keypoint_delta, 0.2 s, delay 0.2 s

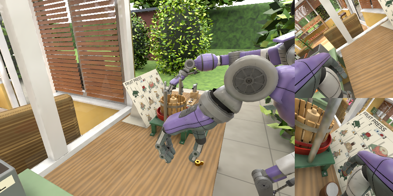R 182 409 1088, 0 100 0, -96 0 -29, 68, tips 15 5 125, 24 88 125, 7 88 126, -10 41 66. L 68 267 313, 0 100 0, 91 0 -40, 32, tips 15 -23 124, 21 -70 125, 4 -70 125, -13 -71 122. Base. Camera 529, -2 37 93, 100 4 0

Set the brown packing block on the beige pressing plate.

R500530500505500501496500498t500500500i500500500m500500500r500500500 L500500500504499498496499502t500500500i500500500m499500500r500499500 B500500500
